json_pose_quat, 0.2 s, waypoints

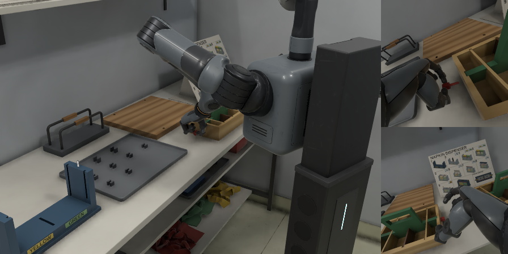R 538 -310 144, 12 76 -63, 99 -15 0, 39, tips 17 9 116, 27 84 117, 6 44 75, -13 40 66. L 483 37 31, 7 -23 -97, -90 -44 4, 3, tips 17 -31 108, 25 -57 109, 6 -45 63, -14 -42 57. Base. Camera -656 914 708, 73 -55 -41, -60 -80 1
{"right": {"position": [0.538, -0.310, 0.144], "rotation": [0.278, -0.686, -0.588, -0.325], "gripper": 0.039, "thumb": [0.017, 0.009, 0.116], "index": [0.027, 0.084, 0.117], "middle": [0.006, 0.044, 0.075], "ring": [-0.013, 0.040, 0.066]}, "left": {"position": [0.483, 0.037, 0.031], "rotation": [0.079, 0.844, -0.523, 0.089], "gripper": 0.003, "thumb": [0.017, -0.031, 0.108], "index": [0.025, -0.057, 0.109], "middle": [0.006, -0.045, 0.063], "ring": [-0.014, -0.042, 0.057]}, "base": [0.000, 0.000, 0.000]}

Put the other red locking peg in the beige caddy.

{"right": {"position": [0.538, -0.309, 0.145], "gripper": 0.038, "thumb": [0.017, 0.009, 0.115], "middle": [0.006, 0.044, 0.074]}, "left": {"position": [0.481, 0.030, 0.035], "rotation": [0.066, 0.864, -0.492, 0.086], "gripper": 0.000, "thumb": [0.018, -0.037, 0.106], "index": [0.024, -0.051, 0.106], "ring": [-0.013, -0.042, 0.057]}}
